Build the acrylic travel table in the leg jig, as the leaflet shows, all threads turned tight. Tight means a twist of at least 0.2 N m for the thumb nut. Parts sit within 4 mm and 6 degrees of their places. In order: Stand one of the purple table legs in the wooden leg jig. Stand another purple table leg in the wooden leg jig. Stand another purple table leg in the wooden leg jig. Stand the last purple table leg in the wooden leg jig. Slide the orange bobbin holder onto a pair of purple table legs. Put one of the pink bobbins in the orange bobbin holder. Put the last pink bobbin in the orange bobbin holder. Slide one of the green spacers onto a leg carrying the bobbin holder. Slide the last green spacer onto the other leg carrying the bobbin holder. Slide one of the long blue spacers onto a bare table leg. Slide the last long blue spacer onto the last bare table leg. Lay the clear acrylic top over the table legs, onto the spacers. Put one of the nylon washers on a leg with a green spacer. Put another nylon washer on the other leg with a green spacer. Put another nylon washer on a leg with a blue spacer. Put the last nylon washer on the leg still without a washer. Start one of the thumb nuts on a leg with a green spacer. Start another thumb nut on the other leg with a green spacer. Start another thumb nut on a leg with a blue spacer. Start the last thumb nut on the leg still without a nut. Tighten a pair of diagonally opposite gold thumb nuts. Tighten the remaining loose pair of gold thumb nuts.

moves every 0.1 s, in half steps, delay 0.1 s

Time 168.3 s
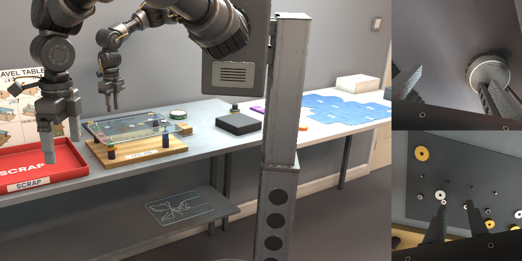C521 R413635642501600500554500584031e457535675 L428592448500600500514500599110e474494419

R471556469498514501500
R482546483
R494526494
R500510500501500502500
hold
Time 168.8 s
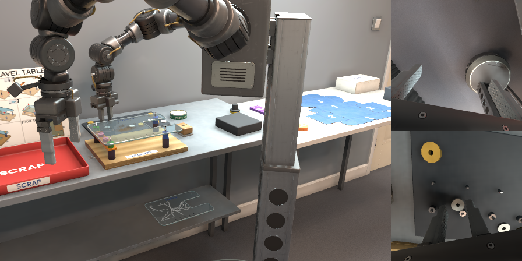C521 R407647636501600499561500580031e451546665 L428592448500600500514500599110e474494419

hold
hold
hold
R502510499
R503518498e498504494
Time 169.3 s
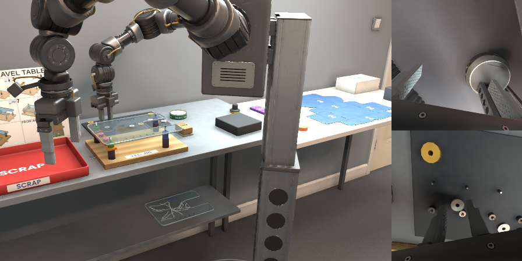C521 R407646637500600500561500580031e452545665 L428592448500600500514500599110e474494419

R503520498
R500514500
hold
hold
hold
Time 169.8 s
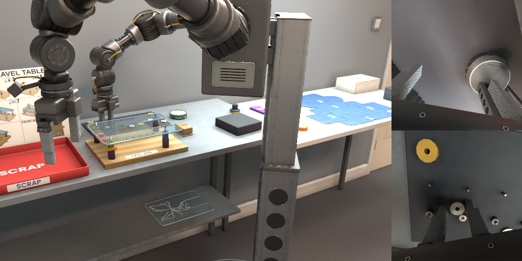C521 R408650636500600500561500580031e451547663 L428592448500600500514500599110e474494419

R502500499500500500486
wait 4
R500500500500500500495
hold
hold
R500474500
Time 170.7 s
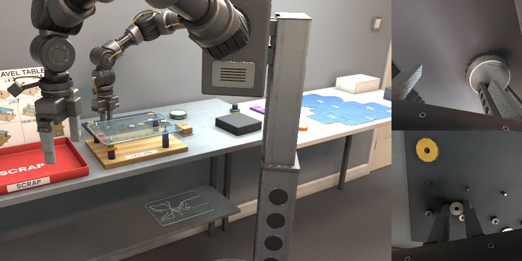C521 R408650636500600500561500580021e451547663 L428592448500600500514500599110e474494419

R500450493
R499434472500506500500
R501436447500514500500
R499432425500520500500
R499432410499524498500
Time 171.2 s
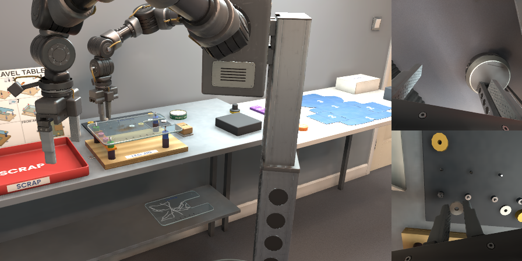C521 R408636627500600500567500574021e450539662 L428592448500600500514500599110e474494419

R499436398499524498500e471460440
R501444395500524500500e472454427 Le500500500
R501452390500524500500e473454420
R499462391500524500500e476462415
R500472407499520498500e483478425
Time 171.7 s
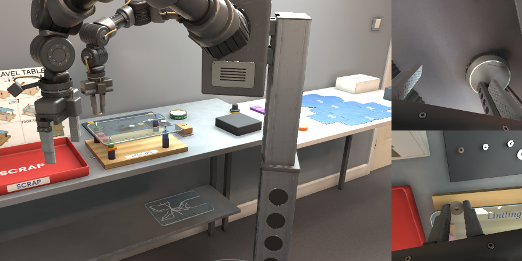C521 R408622600500600500581500559021e443529644 L428592448500600500514500599110e474494419

R501482435500514500500e490490444
R499488465500508500500
hold
hold
hold
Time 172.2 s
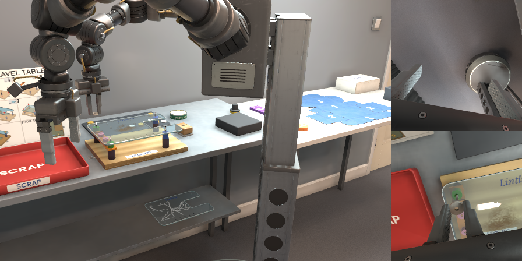C521 R408619591500600500585500553021e442527636 L428592448500600500514500599110e474494419

hold
R500514500
R500528500
R501534502
R501530502
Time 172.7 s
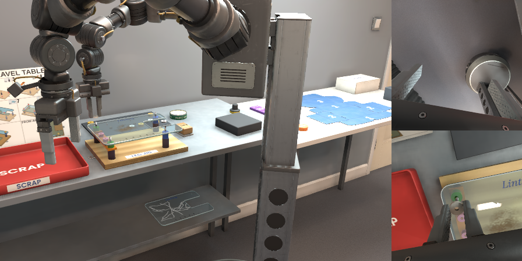C521 R408624592500600500585500553021e442530636 L428592448500600500514500599110e474494419

R501524502
R500520500
R500520500
R500522500
R500516500
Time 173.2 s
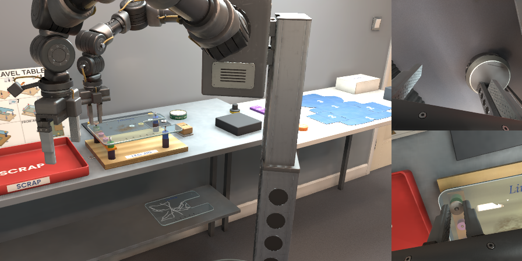C521 R408629592500600500585500553021e442533636 L428592448500600500514500599110e474494419

hold
hold
R501500502500500500510
hold
hold
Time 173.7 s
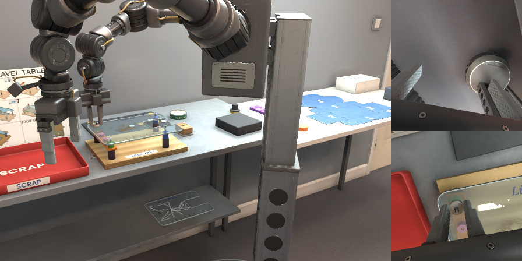C521 R408630592500600500585500553030e442535635 L428592448500600500514500599110e474494419

hold
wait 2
R501478502
R503460505
R512460519
R525476536
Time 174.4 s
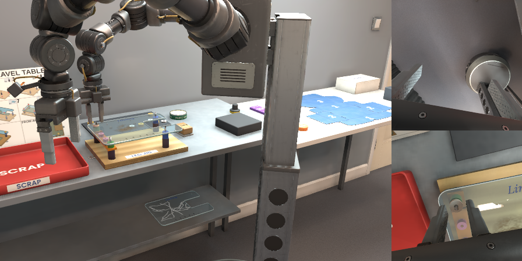C521 R408626592500600500585500553031e442531638 L428592448500600500514500599110e474494419

R538492563
R550504582
R558510594e533498603
R562512596e539498601
R561512594e543496596
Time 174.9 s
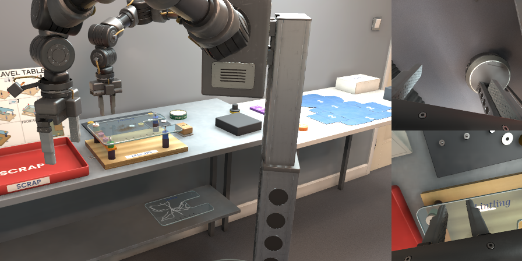C521 R419625611500600500585500553031e449530660 L428592448500600500514500599110e474494419

R559514593
R559522593
R558532594
R557538592
R556542590
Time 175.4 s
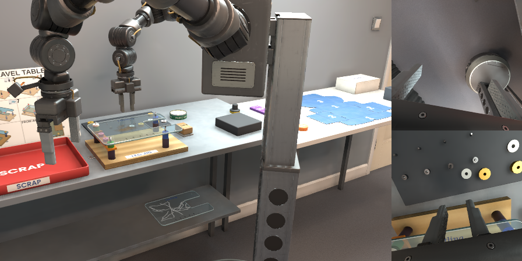C521 R434630634500600500585500553031e462533682 L428592448500600500514500599110e474494419

R557544589
R555542586e567520564
R553540582e569518560
R548538574e563516550
R533534552e541512531
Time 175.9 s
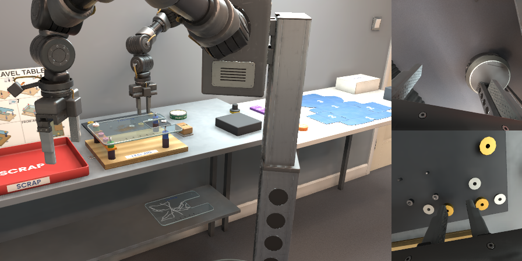C521 R447641656500600500585500553031e478538698 L428592448500600500514500599110e474494419

R518532529e521514515
R505518511
hold
hold
hold
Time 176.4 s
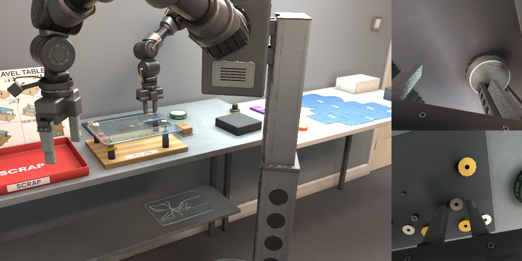C521 R451646662500600500585500553031e481540700 L428592448500600500514500599110e474494419

hold
R500510500
R500520500
R502522499
R499516498
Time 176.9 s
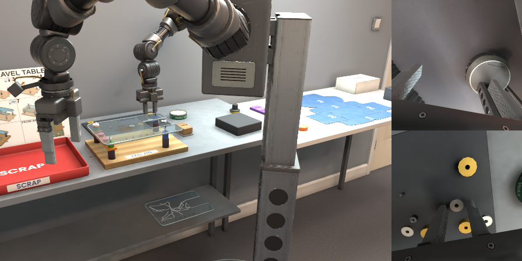C521 R451648662500600500585500553031e481542700 L428592448500600500514500599110e474494419

R500508500
hold
hold
R500500500500500500486
hold
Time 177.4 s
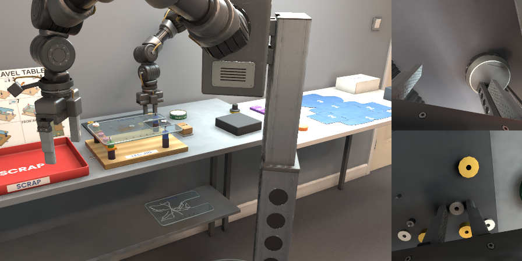C521 R451650661500600500585500553031e480543699 L428592448500600500514500599110e474494419

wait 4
R500500500500500500494
hold
hold
R501474497
R498450489
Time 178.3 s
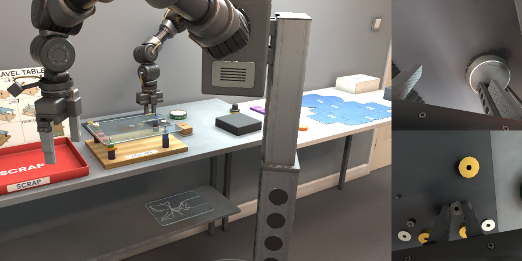C521 R451650661500600500585500553021e481542700 L428592448500600500514500599110e474494419

R493438467
R488438441
R481438419e446466461
R478438407e435462447 Le500500500
R477442398e430462436
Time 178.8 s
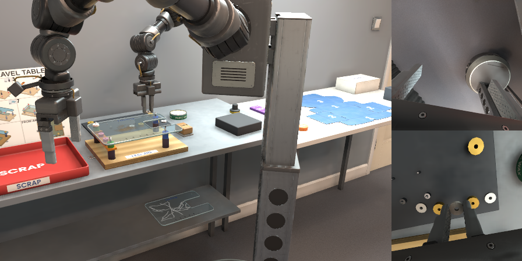C521 R448635649500600500585500553021e471534693 L428592448500600500514500599110e474494419

R478450395e429470427
R476464389e427480416
R476480385e428492406
R475488383e432494398
R472490382
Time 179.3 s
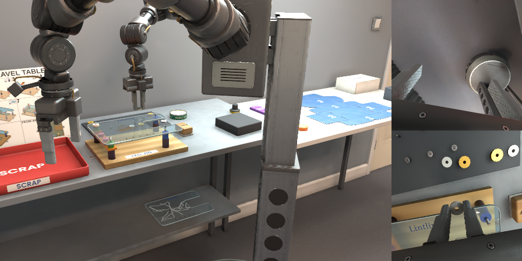C521 R443625621500600500585499553021e454529671 L428592448500600500514500599110e474494419

R473490384
R475490383
R476490385
R475490383
R475490383e476482385
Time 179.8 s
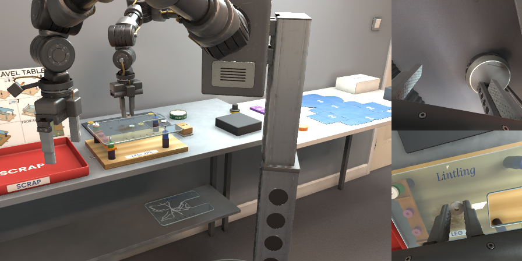C521 R436623592501600500585499553021e443529643 L428592448500600500514500599110e474494419

R475490383e484470375
R474490386e491480382
R476490389e498492390
R481492408
R487494435
